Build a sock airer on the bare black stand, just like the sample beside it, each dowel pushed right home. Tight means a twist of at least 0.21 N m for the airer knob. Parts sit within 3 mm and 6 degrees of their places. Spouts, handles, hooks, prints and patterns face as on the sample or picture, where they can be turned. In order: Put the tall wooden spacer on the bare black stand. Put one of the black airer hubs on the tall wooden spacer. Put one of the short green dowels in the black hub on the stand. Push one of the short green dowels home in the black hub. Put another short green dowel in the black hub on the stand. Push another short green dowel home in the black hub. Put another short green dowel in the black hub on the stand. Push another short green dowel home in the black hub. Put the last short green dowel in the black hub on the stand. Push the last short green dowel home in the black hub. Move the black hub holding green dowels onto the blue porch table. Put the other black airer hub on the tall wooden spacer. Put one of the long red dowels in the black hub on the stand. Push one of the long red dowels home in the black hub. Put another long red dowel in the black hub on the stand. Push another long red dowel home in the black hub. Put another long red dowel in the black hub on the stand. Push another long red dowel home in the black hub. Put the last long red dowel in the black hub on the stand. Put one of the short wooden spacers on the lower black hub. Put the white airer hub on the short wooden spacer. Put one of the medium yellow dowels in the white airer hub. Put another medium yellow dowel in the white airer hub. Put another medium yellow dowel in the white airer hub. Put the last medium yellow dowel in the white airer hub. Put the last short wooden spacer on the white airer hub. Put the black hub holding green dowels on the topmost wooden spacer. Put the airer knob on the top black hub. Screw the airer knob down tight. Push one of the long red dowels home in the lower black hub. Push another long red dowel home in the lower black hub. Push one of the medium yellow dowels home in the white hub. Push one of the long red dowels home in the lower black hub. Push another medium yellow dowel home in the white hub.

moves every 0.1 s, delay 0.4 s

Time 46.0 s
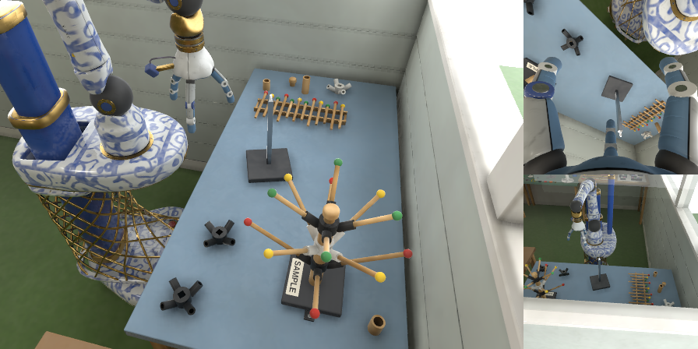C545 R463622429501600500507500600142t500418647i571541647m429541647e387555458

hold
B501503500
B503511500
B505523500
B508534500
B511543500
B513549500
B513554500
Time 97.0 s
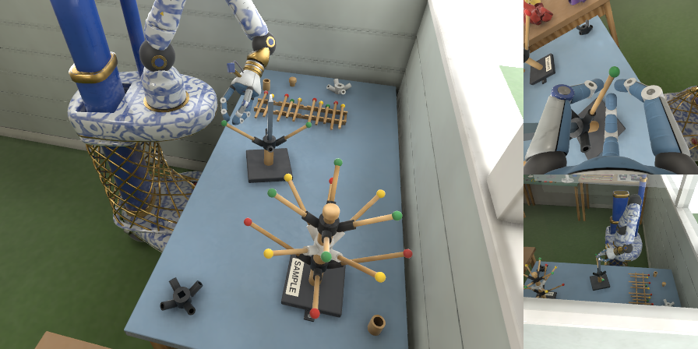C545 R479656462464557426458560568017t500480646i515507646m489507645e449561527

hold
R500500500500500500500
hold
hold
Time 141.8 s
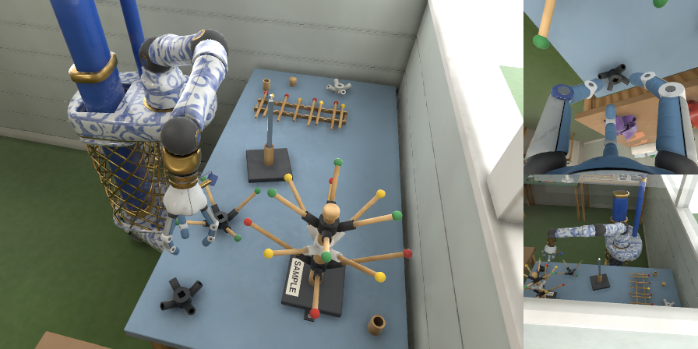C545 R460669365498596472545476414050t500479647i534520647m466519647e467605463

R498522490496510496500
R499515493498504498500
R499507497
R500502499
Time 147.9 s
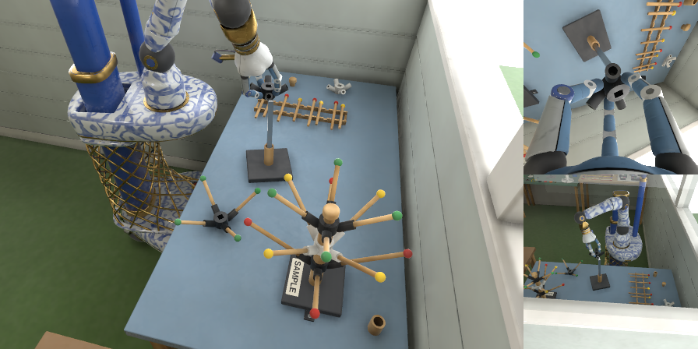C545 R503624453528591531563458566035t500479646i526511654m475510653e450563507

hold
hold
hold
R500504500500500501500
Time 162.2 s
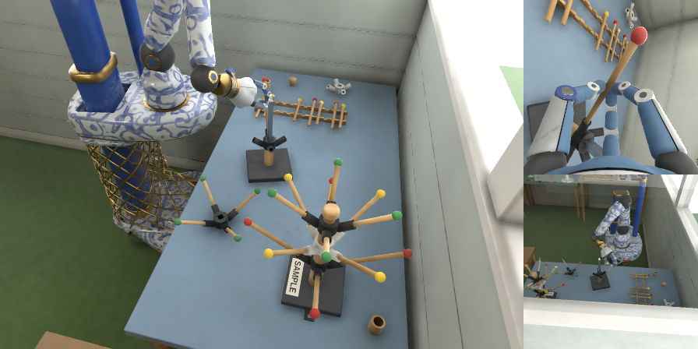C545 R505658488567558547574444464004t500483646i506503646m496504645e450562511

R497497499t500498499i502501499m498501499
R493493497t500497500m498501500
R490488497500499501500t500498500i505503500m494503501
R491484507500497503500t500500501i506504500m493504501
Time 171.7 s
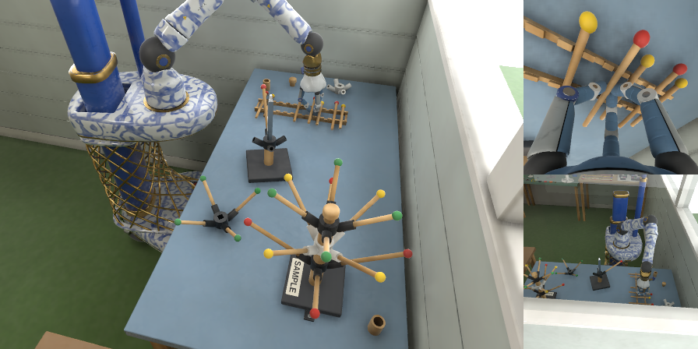C545 R550694532514599498596487476004t500485646i506505644m494505644e476588553

R493466454514519495500
R493469449516520495500
R493472446517521495500e496488463
R493477444519522496500e501495463
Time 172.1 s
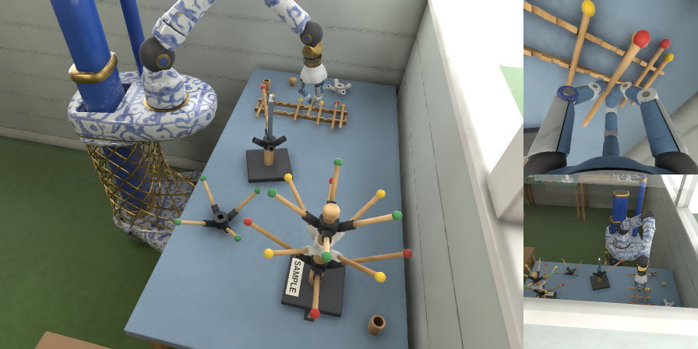C545 R549683527517599502594485468004t500484646i506504644m494504644e471581548

R494481443520522497500e505501460
R494484442521521498500e508506458
R494486443521521498500e510510458
R494489449520518499500
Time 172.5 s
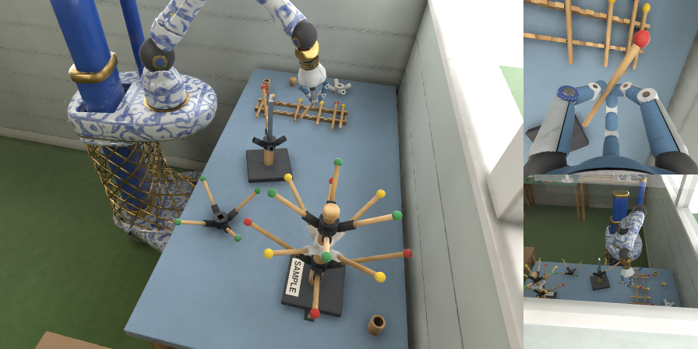C545 R546667504528594519577490437004t500485646i506505644m495505644e468572532

R494491456518515500500
R494493464515512500500
R494496473511509500500
R494500482507506501500
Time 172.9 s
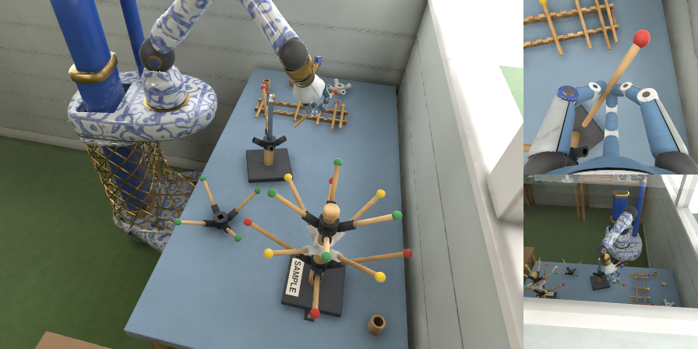C545 R544659480540584536552511415004t500485646i506505644m495505644e471575514

R495502489504503500500
R497501496
R499500499500501500500
hold
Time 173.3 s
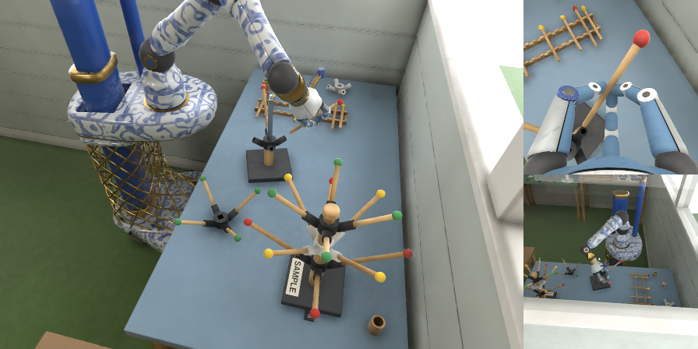C545 R542656464547575546536531412004t500485646i506505644m495505644e473580500

hold
hold
R498502501500500499500
R495504501501500497500
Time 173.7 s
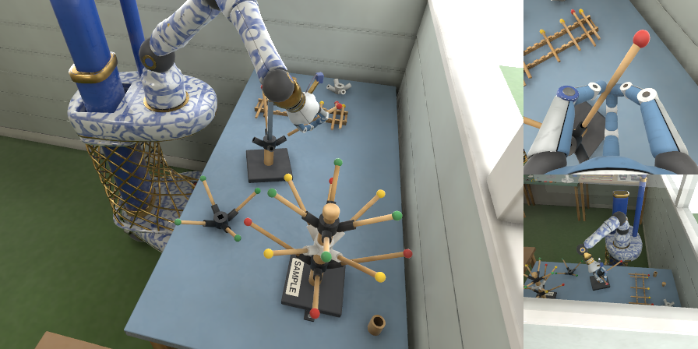C545 R540656461549574547534534412004t500485646i506505644m495505644e473581497

R494505500501501496500
R494504500501501497500
R495504500501500499500
R495503499502499500500
R497502498505497501500
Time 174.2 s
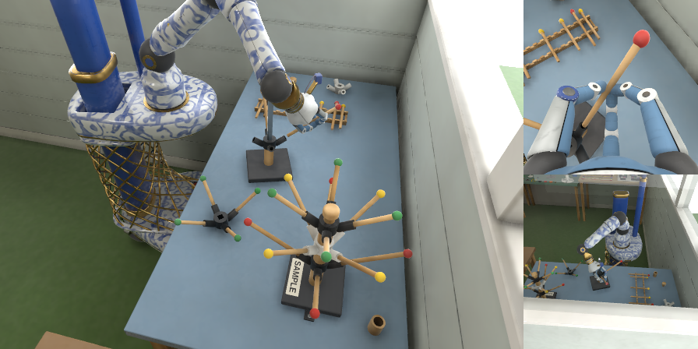C545 R540657461550573547534533412004t500485646i506505644m495505644e472580497

R499502499508494501500
R500503499511492501500
R499503499513491501500
R499503498513491501500
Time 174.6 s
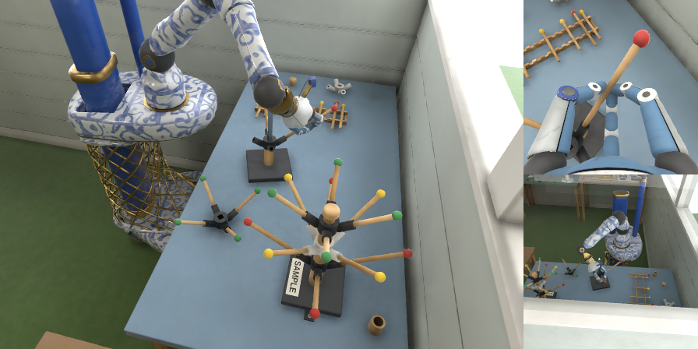C545 R538659461552571548534534412004t500485646i506505644m495505644e472580496

R499502498511492501500
R499502499508495501500
R499501500505497501500
R499501500
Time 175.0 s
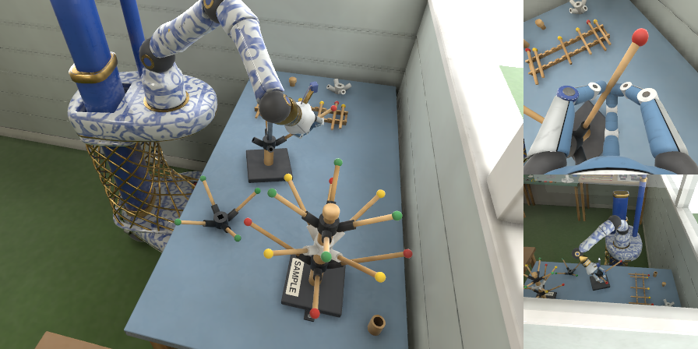C545 R537659461545563563543547423004t500485646i506505644m495505644e474588488

hold
hold
R499501499500500499500t500509496i492495495m508494495
R499500499500499499500t500499500i499500500m501500500
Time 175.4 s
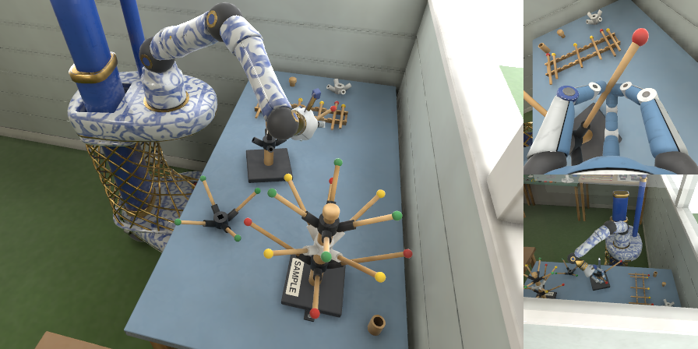C545 R537660461539555574548557433004t500485646i506505644m495505644e476595481

R497498497i501500500m499500500
R497496494500501501500t500499500i501501500m499501500e500502500
R499490492498502501500t500499499i501501499m498501499
R504484493496502500500t500498499i501501499
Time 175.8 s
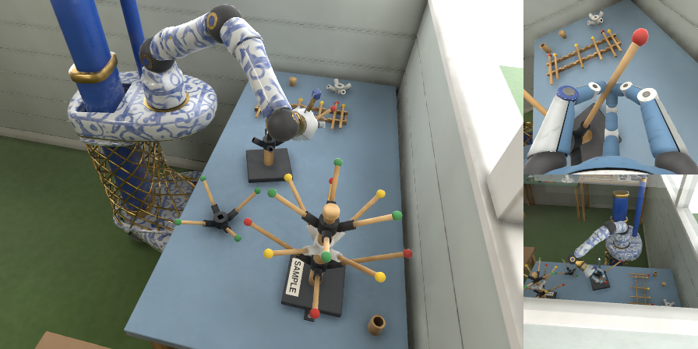C545 R537660461539554574549556433005t500484647i506505644m495505644e476596480

R512480498493504500500
R520478504490506501500t500501500i505502501m495502501
R525476509487507501500i506502502m494502502
R527475509487508501500t500501500i506502502m494502502
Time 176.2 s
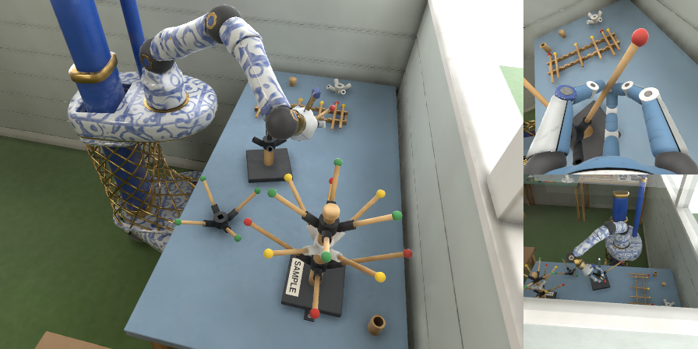C545 R536657458539556573547556432010t500482647i508506644m493507644e476596480

R524478508488507500500i504501502m496501502
R519482506490506500500m497501501
R513488504494505500500
R508493503496503500500
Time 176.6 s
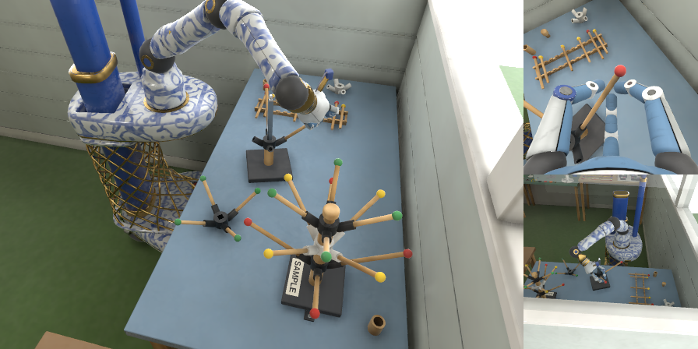C545 R544649459543565562542547422015t500482646i512508644m489508645e475589487

R504497501
hold
hold
hold
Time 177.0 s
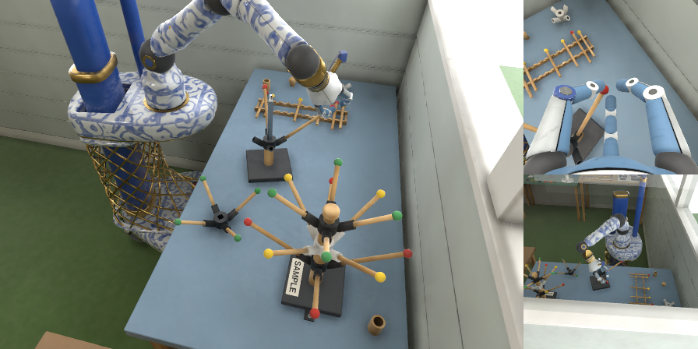C545 R553641462548574548533535412020t500482646i516509646m485509646e474584496

hold
R503503498
R508508497
R512514498
R512517500
R505514500
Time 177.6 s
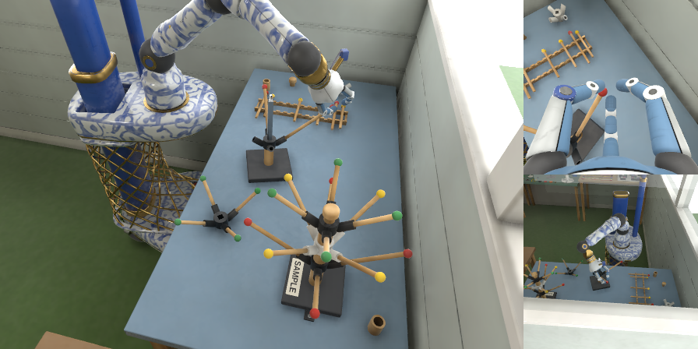C545 R554641462548574546533534412020t500482646i516509646m484509646e474583497

R497509499
R493507497e501499502
R492509495e501500501
R488512495500500500500e499498501
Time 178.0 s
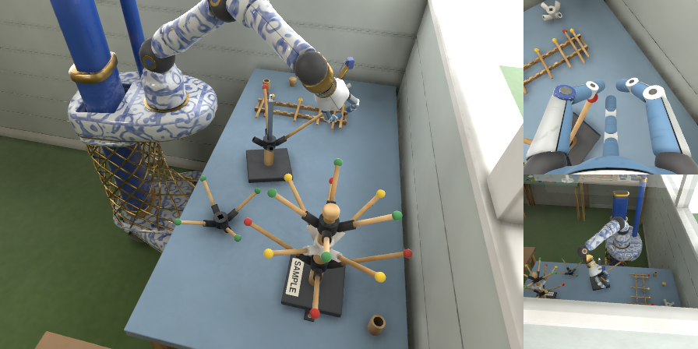C545 R558647461548574547533534412020t500482646i516509646m484509646e477587495

R483512495e497496501
R483510496e496496501
R487508497t500500501
R491506497
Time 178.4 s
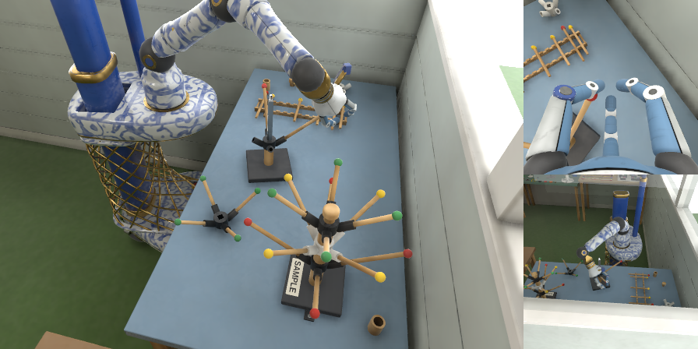C545 R557649461549574547533534412021t500481646i516509646m484509646e478588495

hold
R493505497499499500500t500501500
hold
R493504497
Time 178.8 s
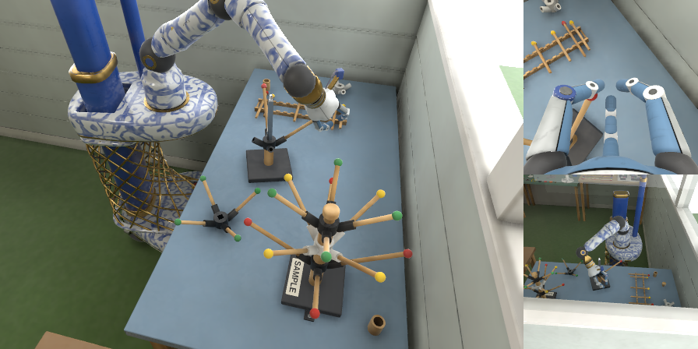C545 R553652460549573547532534412021t500481647i516509646m484509646e477586495

R497501497t500501499
R500497497
R500489494
R498482492
R498479492498498499500
R500481496496497499500t500499500
